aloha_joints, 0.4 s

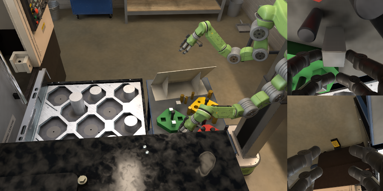R joints 28 -22 72 80 141 123 42, 509 -402 215, 48 -17 -86, 35 94 0, 41, tips 18 -28 146, 18 29 146, -18 28 146, -18 -28 146. L joints 13 8 36 66 51 -113 -93, 618 253 72, 33 -18 -93, 50 87 1, 32, tips 19 21 147, 18 -26 147, -18 -7 142, -18 9 142. Torso joints 766. Base. Camera 955 1074 1302, -7 -68 -73, -100 8 2
[0.221, 0.132, 0.626, 1.152, 0.898, -1.966, -1.626, 0.25, 0.019, 0.021, 0.147, 0.018, -0.026, 0.147, -0.018, -0.007, 0.142, -0.018, 0.009, 0.142, 0.482, -0.383, 1.250, 1.397, 2.464, 2.152, 0.725, 0.32, 0.018, -0.028, 0.146, 0.018, 0.029, 0.146, -0.018, 0.028, 0.146, -0.018, -0.028, 0.146, 0.766, 0.000, 0.000, 0.000]

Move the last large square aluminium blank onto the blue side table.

[0.240, 0.172, 0.649, 1.113, 1.012, -2.077, -1.737, 0.51, 0.019, 0.038, 0.146, 0.018, -0.043, 0.147, -0.018, -0.036, 0.147, -0.018, 0.037, 0.146, 0.482, -0.382, 1.250, 1.397, 2.464, 2.152, 0.725, 0.32, 0.018, -0.028, 0.146, 0.018, 0.029, 0.146, -0.018, 0.029, 0.146, -0.018, -0.029, 0.146, 0.766, 0.000, 0.000, 0.000]
